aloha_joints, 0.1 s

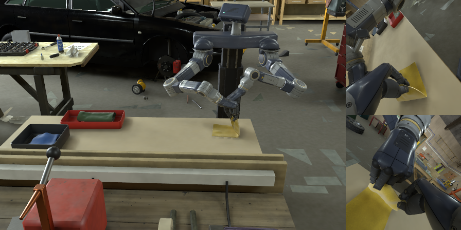R joints 38 67 -71 80 103 -68 -57, 519 -49 928, 7 26 -96, 4 96 26, 0, tips 16 37 125, 26 47 125, 5 46 125, -10 43 56, -22 42 51. L joints 21 69 -73 102 67 -78 -10, 425 -36 927, 14 11 -98, -16 98 9, 0, tips 14 -39 126, 24 -50 126, 7 -52 126, -11 -42 56, -22 -42 51. Torso joints 528. Base. Camera 2216 -307 1744, -90 -4 -43, -4 100 -1
[0.372, 1.201, -1.271, 1.787, 1.175, -1.353, -0.171, 0.00, 0.014, -0.039, 0.126, 0.024, -0.050, 0.126, 0.007, -0.052, 0.126, -0.011, -0.042, 0.056, -0.022, -0.042, 0.051, 0.664, 1.171, -1.248, 1.395, 1.805, -1.190, -0.991, 0.00, 0.016, 0.037, 0.125, 0.026, 0.047, 0.125, 0.005, 0.046, 0.125, -0.010, 0.043, 0.056, -0.022, 0.042, 0.051, 0.528, 0.000, 0.000, 0.000]

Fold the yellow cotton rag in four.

[0.251, 1.271, -1.295, 1.706, 1.185, -1.403, -0.109, 0.00, 0.018, -0.070, 0.112, 0.019, -0.035, 0.120, 0.004, -0.038, 0.118, -0.011, -0.042, 0.056, -0.021, -0.042, 0.051, 0.731, 1.099, -1.216, 1.381, 1.857, -1.220, -1.095, 0.00, 0.018, 0.067, 0.112, 0.019, 0.035, 0.119, 0.005, 0.034, 0.118, -0.010, 0.042, 0.056, -0.022, 0.042, 0.051, 0.526, 0.000, 0.000, 0.000]
